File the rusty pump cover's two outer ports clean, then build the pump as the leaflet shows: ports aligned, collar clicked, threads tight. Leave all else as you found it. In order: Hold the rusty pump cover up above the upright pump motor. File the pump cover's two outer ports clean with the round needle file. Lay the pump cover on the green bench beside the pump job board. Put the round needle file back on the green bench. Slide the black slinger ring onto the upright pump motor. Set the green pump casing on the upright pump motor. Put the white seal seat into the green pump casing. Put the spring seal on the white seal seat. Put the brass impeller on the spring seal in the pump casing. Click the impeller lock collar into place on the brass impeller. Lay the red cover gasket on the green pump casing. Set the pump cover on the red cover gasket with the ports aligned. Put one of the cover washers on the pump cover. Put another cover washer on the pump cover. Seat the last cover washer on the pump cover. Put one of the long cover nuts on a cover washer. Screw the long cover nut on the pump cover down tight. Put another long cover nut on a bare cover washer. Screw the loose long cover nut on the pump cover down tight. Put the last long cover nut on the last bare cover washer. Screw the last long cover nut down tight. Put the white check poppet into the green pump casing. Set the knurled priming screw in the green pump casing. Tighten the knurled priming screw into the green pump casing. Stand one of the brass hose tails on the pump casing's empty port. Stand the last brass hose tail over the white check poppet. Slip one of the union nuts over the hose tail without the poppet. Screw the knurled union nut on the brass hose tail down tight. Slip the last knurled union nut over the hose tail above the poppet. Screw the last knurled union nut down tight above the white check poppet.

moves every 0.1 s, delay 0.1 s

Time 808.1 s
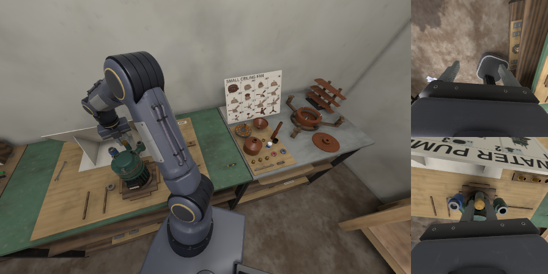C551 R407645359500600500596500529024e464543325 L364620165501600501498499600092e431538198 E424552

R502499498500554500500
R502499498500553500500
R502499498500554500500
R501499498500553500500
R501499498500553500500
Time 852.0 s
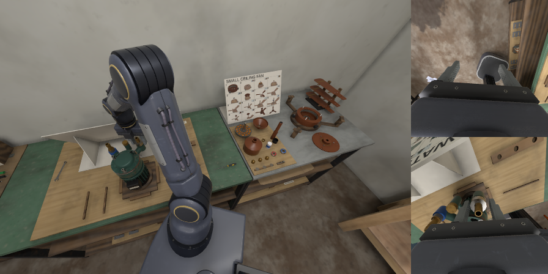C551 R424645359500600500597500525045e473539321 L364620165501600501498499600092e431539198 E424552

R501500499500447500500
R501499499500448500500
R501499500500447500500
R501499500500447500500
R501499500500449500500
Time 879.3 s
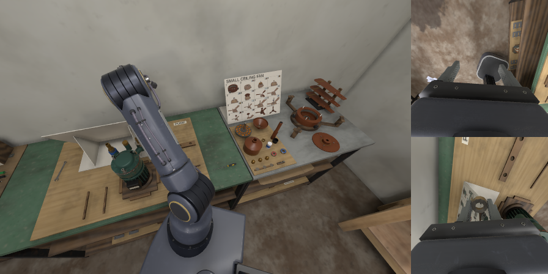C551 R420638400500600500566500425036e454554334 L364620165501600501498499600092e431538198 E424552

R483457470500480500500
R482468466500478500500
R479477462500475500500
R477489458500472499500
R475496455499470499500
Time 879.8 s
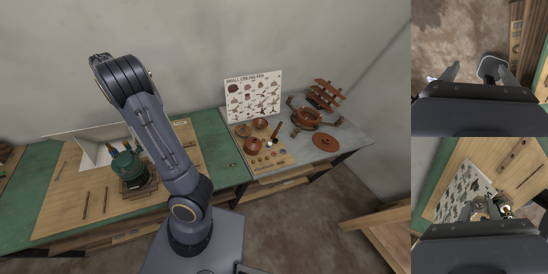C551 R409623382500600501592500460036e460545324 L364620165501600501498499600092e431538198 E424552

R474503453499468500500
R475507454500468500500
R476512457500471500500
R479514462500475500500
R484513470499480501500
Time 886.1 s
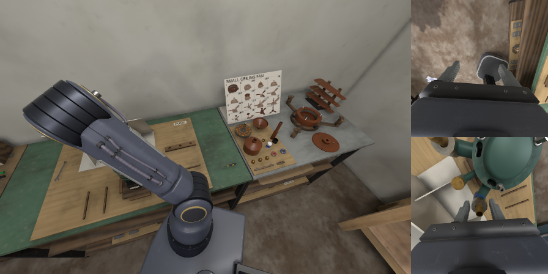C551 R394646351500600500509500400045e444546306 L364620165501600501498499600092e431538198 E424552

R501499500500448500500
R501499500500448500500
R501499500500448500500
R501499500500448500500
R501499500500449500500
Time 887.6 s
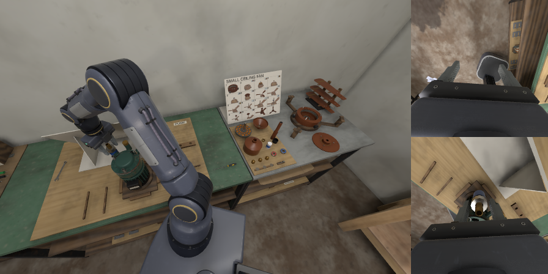C551 R394646351501600500516500599045e456547326 L364620165501600501498499600092e431538198 E424552

R501499500500449500500
R501499500500449500500
R501500499500447500500
R501499499500448500500
R501499500500448500500
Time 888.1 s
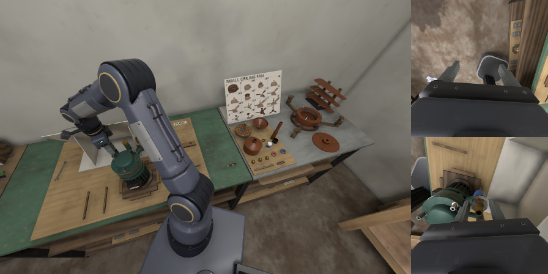C551 R394646350500600500428500570045e459548331 L364620165501600501498499600092e431538198 E424552

R501499500500460500500
R501500499500480500500
R501500499
hold
R501499500500500500460
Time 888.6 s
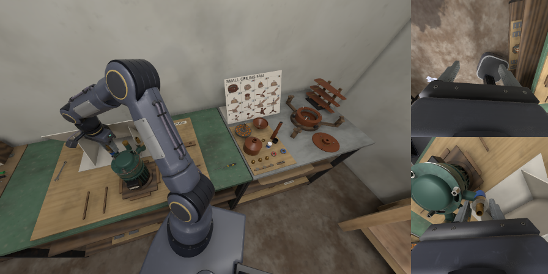C551 R394646351500600500405500531045e460549333 L364620165501600501498499600092e431538198 E424552

R501499500500500500460
R501499499500500500460
R501499499500500500462
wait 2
R502499499500513500500
R502499499500534500500
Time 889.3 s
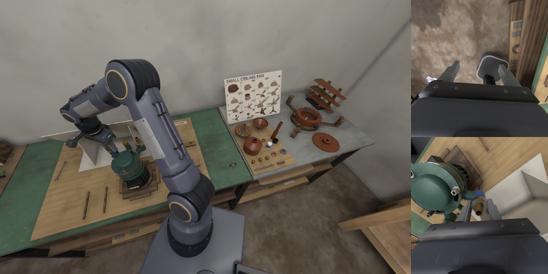C551 R394646351500600500405500532036e460549332 L364620165501600501498499600092e431538198 E424552

R502499499500550500500
R502499499500556500500
R502499499500556500500
R502499499500556500500
R501499499500555500500
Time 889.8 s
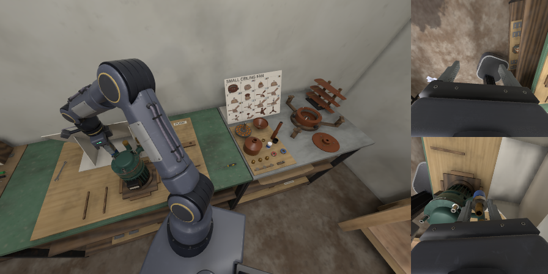C551 R394646351500600500468500595036e458547327 L364620165501600501498499600092e431538198 E424552

R501499500500555500500
R501499500501556500500
R502499500501556500500
R502499500501555500500
R502499500500556500500
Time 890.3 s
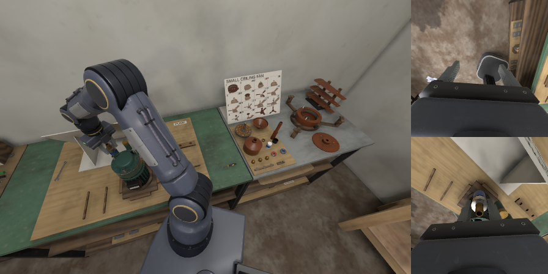C551 R394646350500600500565500576036e454546322 L364620165501600501498499600092e431538198 E424552

R502499500500555500500
R502499500501555500500
R502499500501555500500
R502499500500554500500
R502499500500555500500
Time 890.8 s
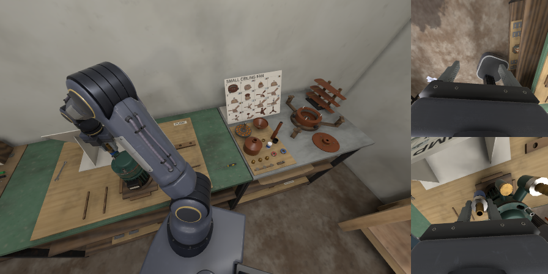C551 R394646350500600500597500475036e451545315 L364620165501600501498499600092e431538198 E424552

R502498500500556500500
R503498500500557500500
R503498500501555500500
R503498500501556500500
R503498500500556500500
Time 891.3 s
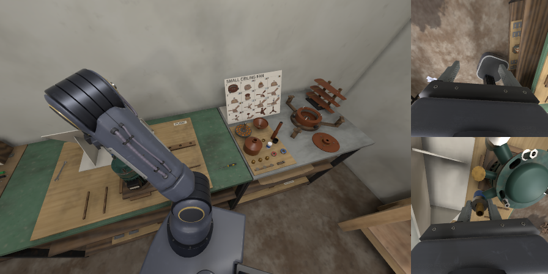C551 R394646350500600500538500408036e446546307 L364620165501600501498499600092e431538198 E424552

R503498500500555499500
R503498500500555499500
R503498500501544500500
R503498500501521499500
R503498500500506499500
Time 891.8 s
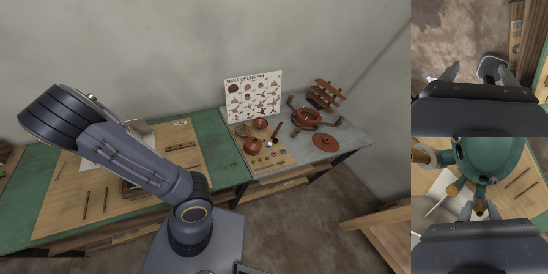C551 R394646351500600500452500412036e441548300 L364620165501600501498499600092e431538198 E424552

hold
hold
R503498500500499499510
hold
hold
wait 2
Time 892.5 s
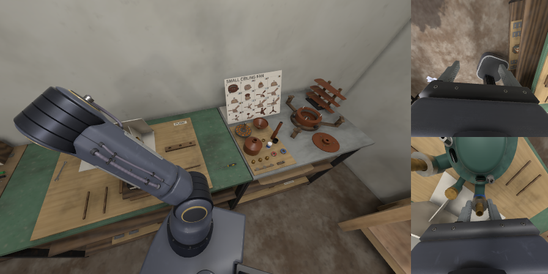C551 R394646351500600500450500413046e440548301 L364620165501600501498499600092e431538198 E424552

hold
R500500500500487500500
R500500500500466500500
R501499500500451500500
R501499499500446500500
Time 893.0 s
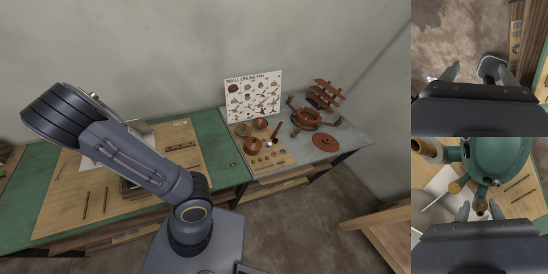C551 R394646351500600500490500400046e443547304 L364620165501600501498499600092e431538198 E424552

R502499499500444500500
R501499500500445500500
R501499500500444500500
R501499500500445500500
R501499499500446500500
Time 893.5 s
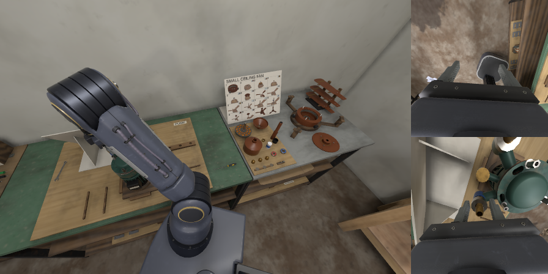C551 R394645351500600501580500440046e449545312 L364620165501600501498499600092e431538198 E424552

R501500499500446500500
R501500500500445499500
R501499500500446499500
R501499500499444500500
R501499500499445500500
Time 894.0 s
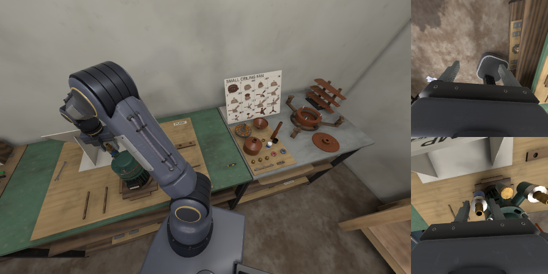C551 R394646351500600500593500536046e453546320 L364620165501600501498499600092e431538198 E424552

R501499500500445500500
R501499499500446500500
R501499499500446500500
R501499500500445500500
R501500500500445500500
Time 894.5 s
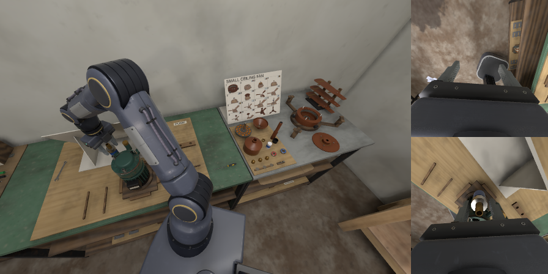C551 R394646351500600500518500598046e457547326 L364620165501600501498499600092e431538198 E424552

R501500500500445500500
R501499499500445500500
R501499499500445500500
R501499500500445500500
R501500500500445500500
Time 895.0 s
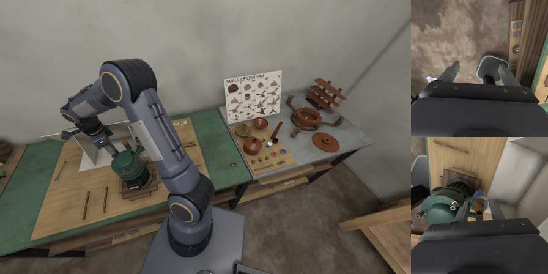C551 R394646351500600500426500568046e460549331 L364620165501600501498499600092e431538198 E424552

R501500500500456500500
R501499499500478500500
hold
hold
R501500500500501500460
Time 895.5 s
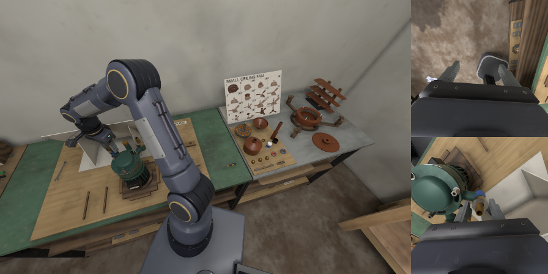C551 R394646350500600500406500533046e460549333 L364620165501600501498499600092e431538198 E424552

R501500500500500500460
R501499500500500500460
R501499499500500500460
R502499499
hold
R502499499500513500500
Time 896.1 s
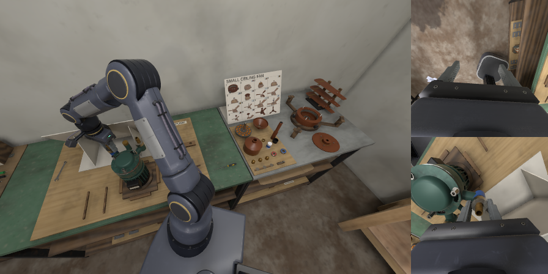C551 R394646351500600500406500533036e461549333 L364620165501600501498499600092e431538198 E424552

R502499499500534500500
R502499499500550500500
R502499499500555500500
R502499499500556500500
R502499499501556500500
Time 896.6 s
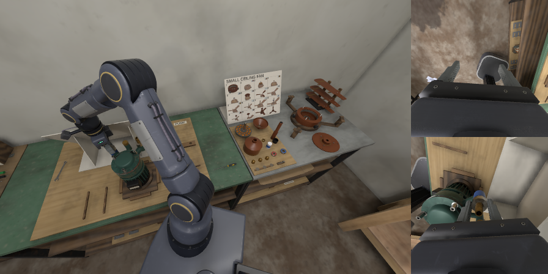C551 R394646351500600500470500595036e459548329 L364620165501600501498499600092e431538198 E424552

R502499500501555500500
R501499500500557500500
R501499500500556500500
R502498500501555500500
R502498500501556500500
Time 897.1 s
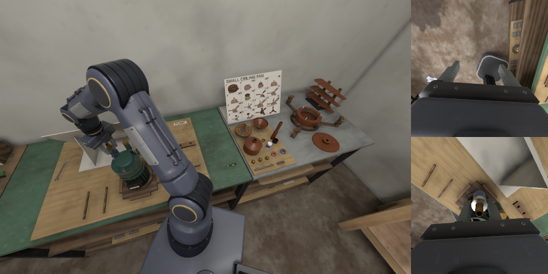C551 R394646350500600500567500574036e455546323 L364620165501600501498499600092e431538198 E424552

R502498500500555500500
R502498500500555500500
R502498500500556500500e489499484
R502498500500556500500
R502498500501557500500
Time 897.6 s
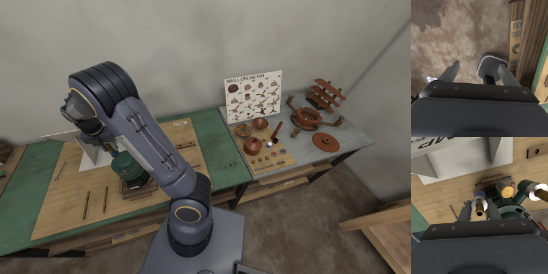C551 R394646350500600500600500492036e451545316 L364620165501600501498499600092e431538198 E424552

R502498500501555500500
R502498500500555500500
R503498500500556500500
R503498500500555500500
R503498500500556500500
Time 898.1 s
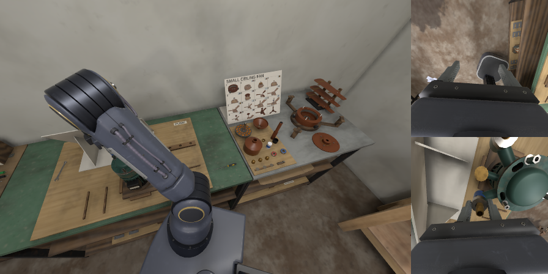C551 R394646350500600500536500407036e446546308 L364620165501600501498499600092e431538198 E424552

R503498500500556500500
R503498500500556499500
R503498500500556499500
R503498500500544499500
R503498500500522499500
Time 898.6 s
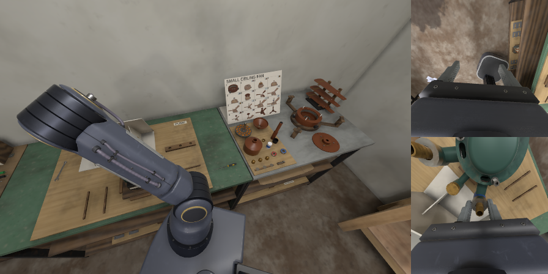C551 R394646351500600500452500412036e440548300 L364620165501600501498499600092e431538198 E424552

hold
hold
R503498499500500500510
R503498499500500500509
hold
hold
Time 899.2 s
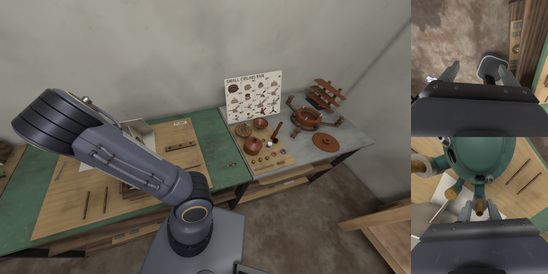C551 R394646351500600500448500415046e440548300 L364620165501600501498499600092e431538198 E424552

R501498500500496499500
R500499500500477499500
R500500500500456500500
R501500500500446500500
R502499500500444500500
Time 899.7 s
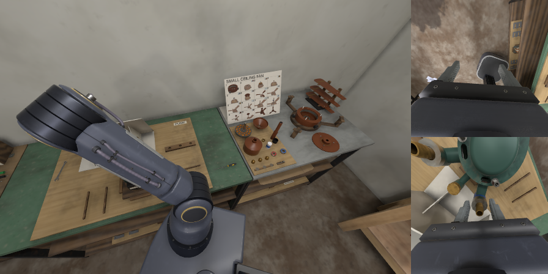C551 R394646351500600500489500401045e443547304 L364620165501600501498499600092e431538198 E424552

R501499500500446500500
R501499500500445500500
R501499500500446500500
R501499499499444500500
R501499499499446500500
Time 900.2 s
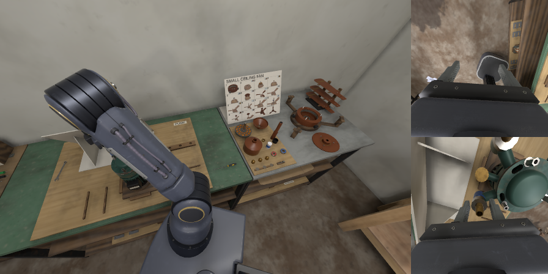C551 R394646351500600501579500438045e449545313 L364620165501600501498499600092e431538198 E424552

R501499500500446500500
R501499500500444500500
R501500500500445500500
R501500500500445500500
R501499500500446500500
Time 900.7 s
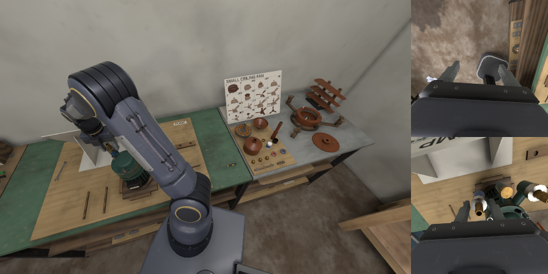C551 R394646351500600500594500535045e453546320 L364620165501600501498499600092e431538198 E424552

R501499499500446500500
R501499499500445500500
R501499499500444499500
R501499500500445500500
R501499500500446500500
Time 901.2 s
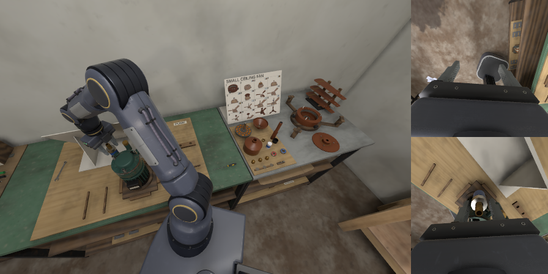C551 R394646350500600500519499598045e457547326 L364620165501600501498499600092e431538198 E424552

R501499500500446500500
R501499499500446500500
R501500499500445500500
R501500500500445500500
R501500500500448500500
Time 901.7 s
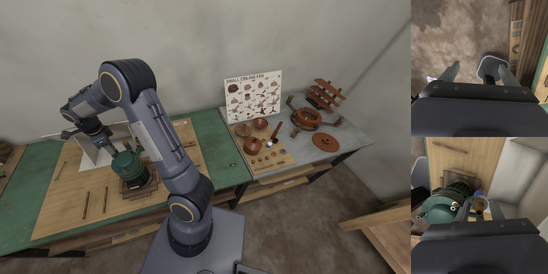C551 R394646350500600500427500569045e460549331 L364620165501600501498499600092e431538198 E424552

R501499500500467500500
R501499499500488500500
R501499499
R501499499500500500460
R501499500500501500460
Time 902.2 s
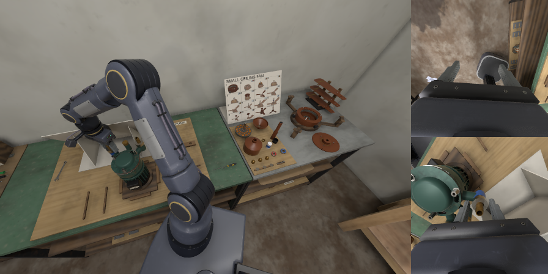C551 R394646350500600500406500535045e460549333 L364620165501600501498499600092e431538198 E424552

R501499500500501500460
R501500500500500500462
R502500499500504500500
R502500499500523500500
R502500499500543500500
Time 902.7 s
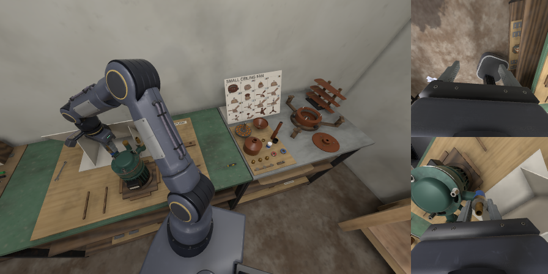C551 R394646351500600500409500541036e460549332 L364620165501600501498499600092e431538198 E424552

R502500499500554500500
R502500499500556500500
R502500499500557500500
R502499500500555500500
R502499500500557500500
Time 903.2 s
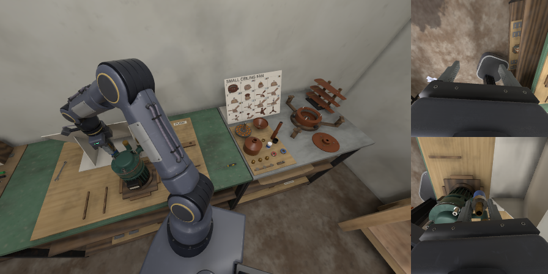C551 R394646351500600500482500598036e457547327 L364620165501600501498499600092e431538198 E424552

R502499500500556500500
R502499500500556500500
R502499500500556500500
R502499500500557500500
R502499500500557500500
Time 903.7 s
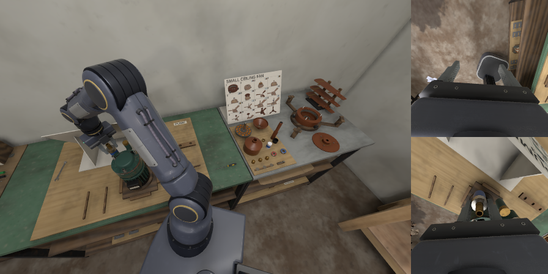C551 R394646350500600500575500566036e454546321 L364620165501600501498499600092e431538198 E424552

R502499500500556500500
R502499500500556500500
R502499500500556500500
R502499500500556500500
R502499500501556500500
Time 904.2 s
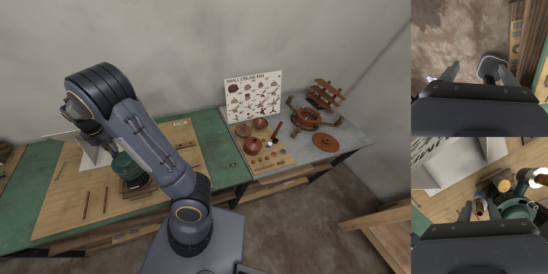C551 R394646350500600500596500471036e450545315 L364620165501600501498499600092e431538198 E424552

R502499500501556500500
R502499500500555500500
R503499500500557500500
R503499500500556500500
R503499500500555500500
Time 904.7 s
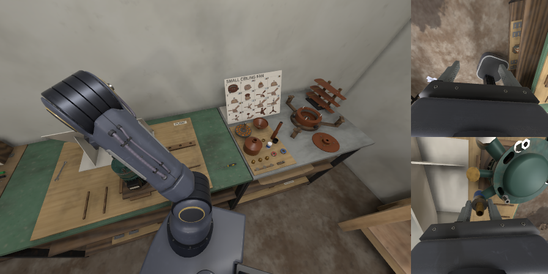C551 R394646350500600500524500403036e445546307 L364620165501600501498499600092e431538198 E424552

R503499500500556500500
R503498500500553499500
R503498500500534499500
R503498500500513499500
hold
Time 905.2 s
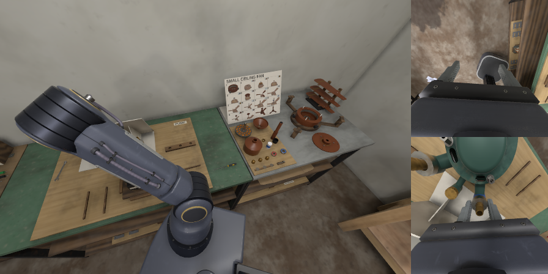C551 R394646351500600500447500415036e440548300 L364620165501600501498499600092e431538198 E424552

hold
R503498500501500500510
R503498500501500500509
R503498500500500499500
hold
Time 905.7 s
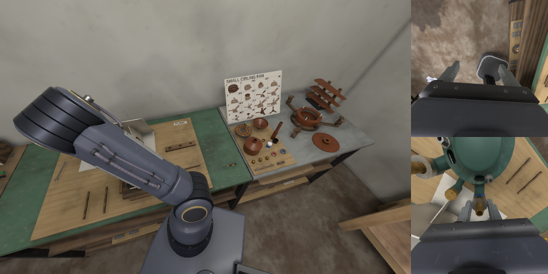C551 R394646351500600500447500415042e441548300 L364620165501600501498499600092e431538198 E424552

R500499500500496500500
R500500500500477500500
R501500500500457500500
R501499500500448500500
R501499500500444500500
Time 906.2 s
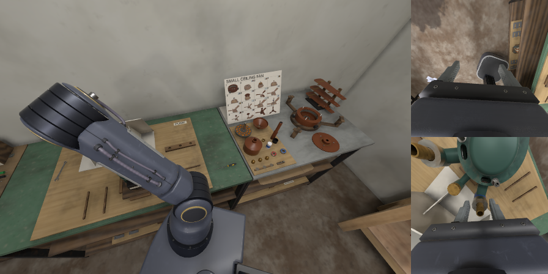C551 R394646351500600500496500400045e443547305 L364620165501600501498499600092e431538198 E424552

R501499499500444500500
R501499499500445500500
R501499500500445500500
R501499500500445500500
R501499500500445500500
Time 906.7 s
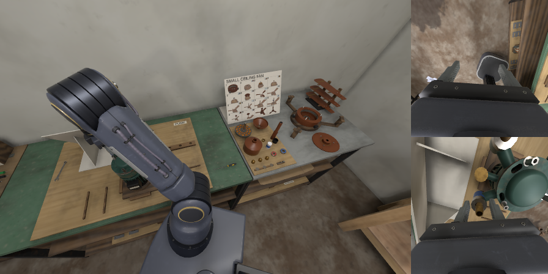C551 R394646351500600501578500437045e449545313 L364620165501600501498499600092e431538198 E424552

R501500500500445500500
R501500500500446500500
R501499499500445499500
R501499499500445499500
R501499500499445500500
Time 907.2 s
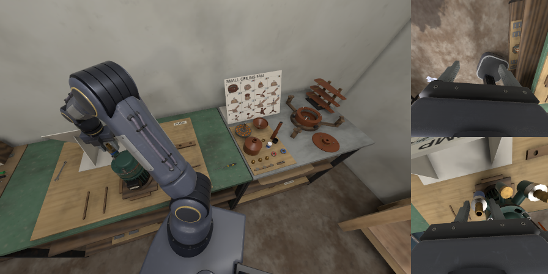C551 R394646350501600501594499533045e453546320 L364620165501600501498499600092e431538198 E424552

R501499500499444500500
R501499500500443500500
R501499499500445500500
R501499499500444500500
R501499499500444500500
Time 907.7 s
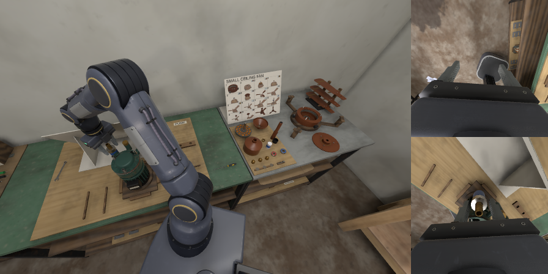C551 R394645351500600500510500600045e457547326 L364620165501600501498499600092e431538198 E424552

R501500499500444500500
R501500500500444500500
R501499500500444500500
R501499500500444500500
R501499499500448500500
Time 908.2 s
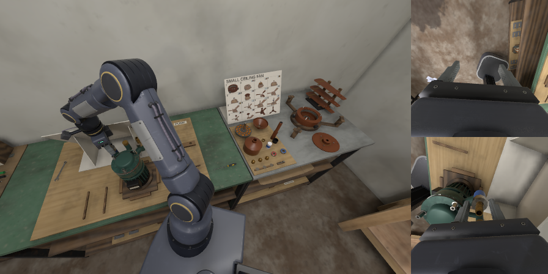C551 R394646351500600500420500559045e460549332 L364620165501600501498499600092e431538198 E424552

R501500499500468500500
hold
R501499500500498500500
R501499500500500500460
R501499499500500500460
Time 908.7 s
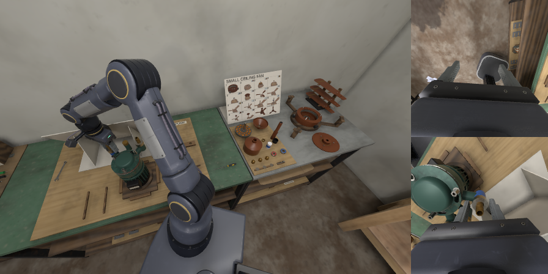C551 R394646351500600500406500534045e461549333 L364620165501600501498499600092e431538198 E424552

R501499499500501500460
hold
R501499500500500500461
hold
R502500499500503500500
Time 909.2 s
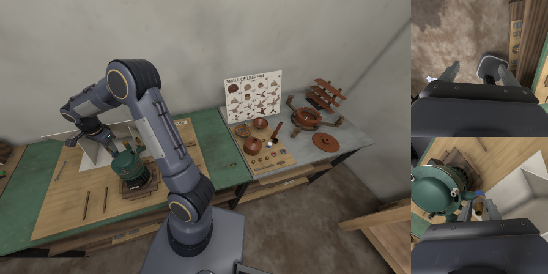C551 R394646351500600500406500534036e461549333 L364620165501600501498499600092e431538198 E424552

R502500499500522500500
R502500499500542500500
R502500499500553500500
R502500500500555500500
R502499500500554500500
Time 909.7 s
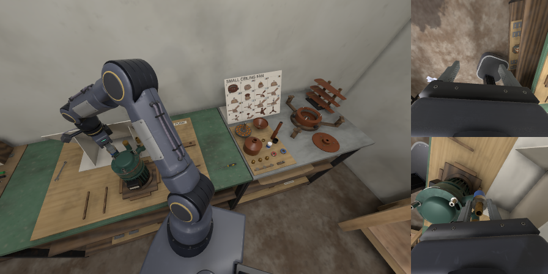C551 R394646351500600500443500582035e459548330 L364620165501600501498499600092e431538198 E424552

R502499500500554500500
R502499500500554500500
R502499500501555500500
R502499500501554500500
R502499500500554500500
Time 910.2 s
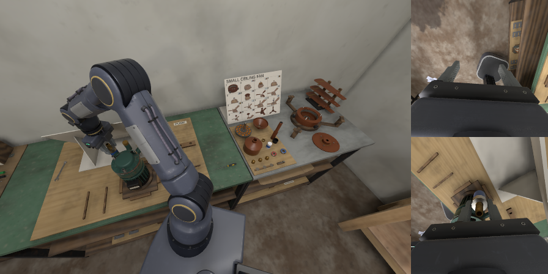C551 R394646350500600500538500592035e456546324 L364620165501600501498499600092e431538198 E424552

R502499500500554500500
R502499500500555500500
R502499500500554500500
R502499500500554500500
R502499500500555500500
